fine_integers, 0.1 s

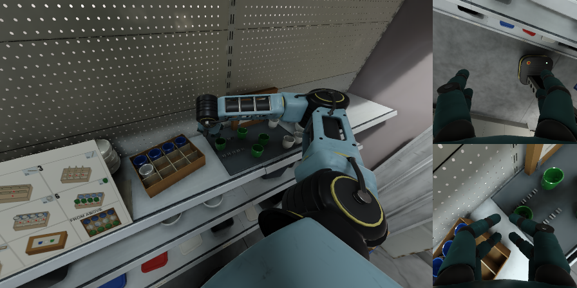R 501 -371 149, 43 -40 -81, -83 -53 -18, 12, tips 18 -14 131, 19 14 131, -19 14 131, -19 -14 131. L 342 440 124, 0 0 -100, 0 -100 0, 112, tips 19 66 131, 19 -66 131, -19 -66 131, -19 66 131. Base. Head -42 43. Camera 114 -55 541, 54 -49 -69, -67 -74 0
50141,-37125,14925,24772,-14452,9126,1193,1848,-1392,13072,1857,1421,13099,-1857,1435,13123,-1857,-1393,13055,34173,44041,12434,31393,6,-26,11170,1857,6610,13104,1857,-6609,13103,-1857,-6609,13104,-1857,6614,13101,0,0,0,-7329,7561

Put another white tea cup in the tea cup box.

48352,-44313,14890,24306,-14901,9154,1170,1848,-1346,13070,1857,1352,13092,-1857,1392,13109,-1857,-1397,13028,34172,44054,12421,31415,3,-25,11170,1857,6611,13104,1857,-6609,13103,-1857,-6609,13104,-1857,6614,13101,-8,-5,0,-7327,7561
